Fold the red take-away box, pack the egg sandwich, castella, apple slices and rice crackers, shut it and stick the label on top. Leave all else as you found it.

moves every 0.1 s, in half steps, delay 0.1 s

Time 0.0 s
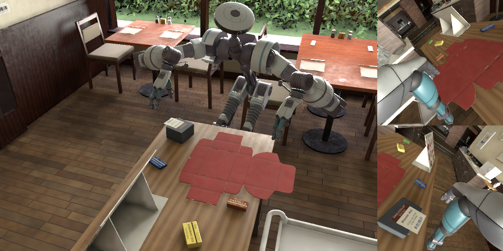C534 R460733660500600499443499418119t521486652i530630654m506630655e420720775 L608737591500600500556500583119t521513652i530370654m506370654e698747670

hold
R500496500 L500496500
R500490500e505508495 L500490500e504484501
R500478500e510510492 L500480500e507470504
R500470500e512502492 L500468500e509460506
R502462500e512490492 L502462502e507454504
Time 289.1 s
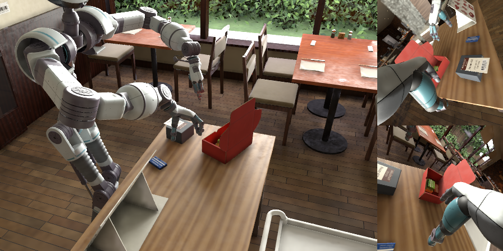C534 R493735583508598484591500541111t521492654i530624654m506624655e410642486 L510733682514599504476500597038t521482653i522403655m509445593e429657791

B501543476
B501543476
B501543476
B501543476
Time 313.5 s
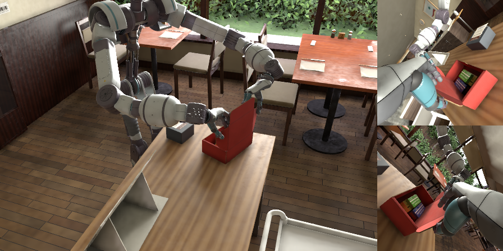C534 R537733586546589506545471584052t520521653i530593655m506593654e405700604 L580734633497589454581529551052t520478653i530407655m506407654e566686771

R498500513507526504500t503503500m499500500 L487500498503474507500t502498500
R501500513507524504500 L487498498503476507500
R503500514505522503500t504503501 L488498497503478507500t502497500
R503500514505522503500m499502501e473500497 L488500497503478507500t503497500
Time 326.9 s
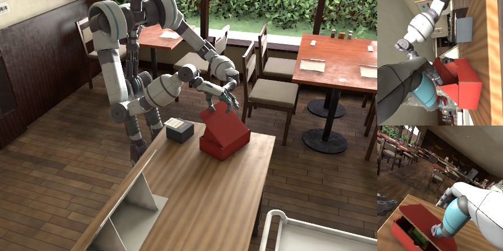C534 R536729629527596491585472456067t521515653i530602655m506602655e404747654 L559748670534539414580536548043t521478653i530416655m506414654e527724833

L566494467533504522500t500498500e573458438
L559494448535502523500e563476417
L558494443535502523500t500497500e561478406
Rt500499500 L557498440535502523500t500497500
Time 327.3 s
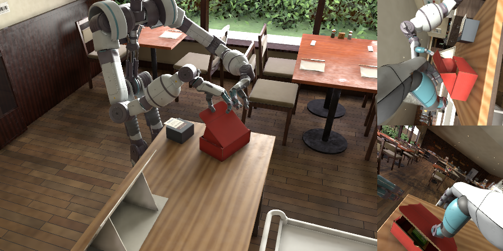C534 R536729628527596491585472456067t521515653i530602655m506602655e404747654 L573747665523562425576537553046t521478653i530412655m505412654e542714822

L559496438534500521500t500497500
L555496436534500521500t500497500
L549500431535500523500t500497500
L540508423535500523500
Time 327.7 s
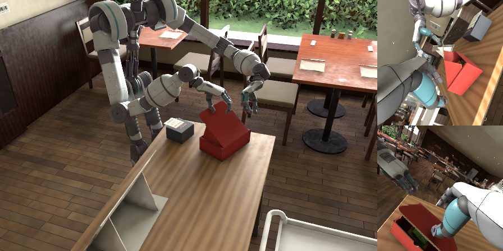C534 R536729628527596491585472456067t521514653i530602655m506602655e404747653 L584747653510580441570536561042t521474653i530412655m505412654e553709800

L529514414533498522500e525462353
L514524401533498522500e511462344
L499530393532498521500e496464334
L485540393529498517500e480468332
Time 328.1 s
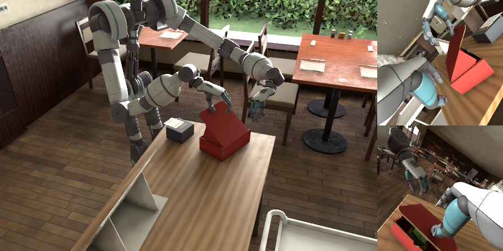C534 R537728628527596491585472456067t521514653i530602655m506602655e404747653 L590750637494592462564533569041t521472653i530412655m505412654e558702770

L482536398526498515500e468462336
L465534409519498511500e460472362
L440544421513498506500e458494402
L419548434506498502500e463516444
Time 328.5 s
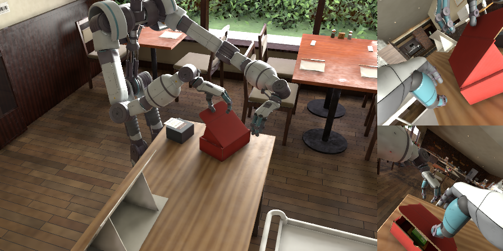C534 R536729628527596491585472456067t522515653i530602655m506602655e404747654 L585758617482596479560528575040t521472653i530412655m505412654e552695736

L413546444e469528472
L434534463e479528488
L468518483500500500500e492516497
L495502497e499506502
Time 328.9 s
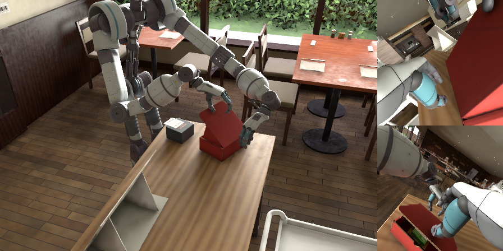C534 R536729628527596491585472456067t522515653i530602655m506602655e404747654 L569767606481596482559526576040t521472653i530412655m505412654e545698727

Le501502503
hold
hold
hold
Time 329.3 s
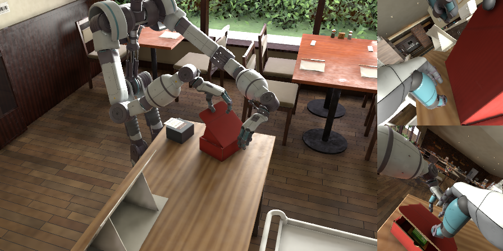C534 R536729628527596491585472456067t522514653i530602655m506602655e404747653 L568767605481596482559526576040t521472653i530412655m505412654e545699727

L502502501
hold
hold
hold
R503496507502496501500t500498500i500501500m500502500 L495498521500494500500
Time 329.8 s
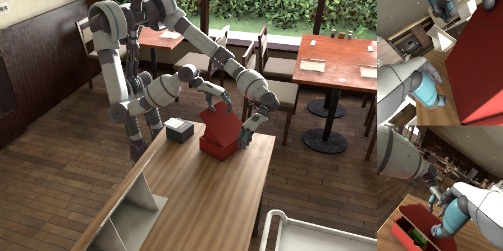C534 R536729628527596491585472456067t521515653i530602655m506602655e404747654 L569767605481596482559526576040t521472653i530412655m505412654e545699727

R504492515502492501500t500497500 L491498542500488500500
R505490518500492500500t500495500i500504500m500504500 L489500548500490500500
R504492519498496499500t500498500i500502500m500501500 L488498535
R499500512497500498500t500494500i500504500m500504500 L490498515499498502500
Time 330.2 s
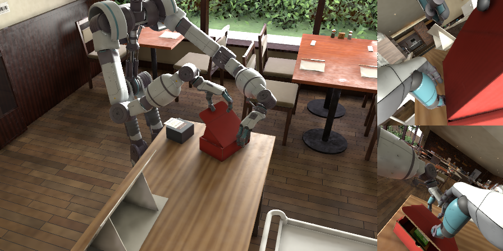C534 R537728631527596493587473459071t521513653i530603655m506604655e405747653 L567767611482597481555526580040t521472653i530412655m505412654e549704740

R493512507498502496500t500498500i500501500m500501500 L495502504
R491518506496502495500t500494500i500504500m500504500
R493520507494502494500t500496500i500502500m500501500 L500500500500500500500
R496522507493502493500t500493500i500505500m500505500
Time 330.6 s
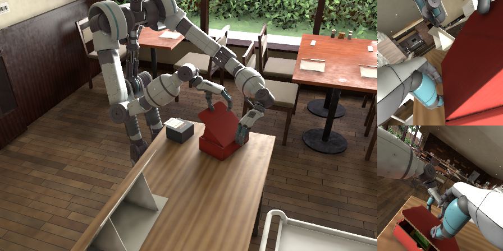C534 R536729633529595491586470459077t521510653i530607655m506607655e403748655 L566767613482596481554526580040t521472653i530412655m505412654e550705743

R497522505491502492500t500491500i500505500m500506500
R498524503490502491500t500492500m500505500
R496524502491502489500t500494499
R497524501492502490500
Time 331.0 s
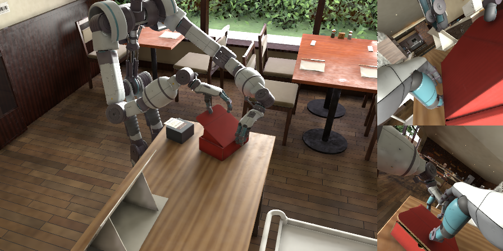C534 R536733634534593485584463460092t522501654i530612655m506613655e397751659 L566767613482596480554526580040t521472653i530412655m505412654e550705743

R499520502491500492500t500499499
R500512500494500494500
Rt500501500
Rt500502501
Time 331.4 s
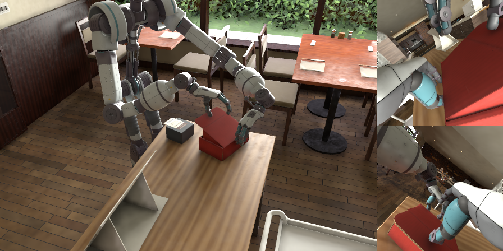C534 R536736634539590480581456462094t522499652i530613655m506613655e392753662 L566767613482596480554526580040t521472653i530412655m505412654e550705743

hold
R499506502t500502501
R492522509500496500500t500502500
R484538513500490500500
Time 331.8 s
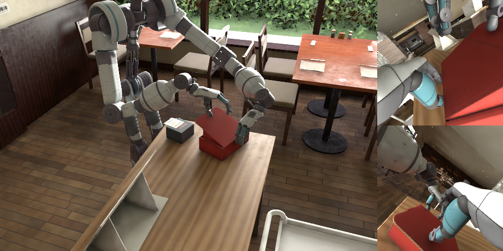C534 R536737634539590480581456461092t521501653i530613655m506613655e392753663 L566767613482596480554526580040t521472653i530412655m505412654e550705743

R484548513
R487548508
R492552509498500499500
R494552506498500496500
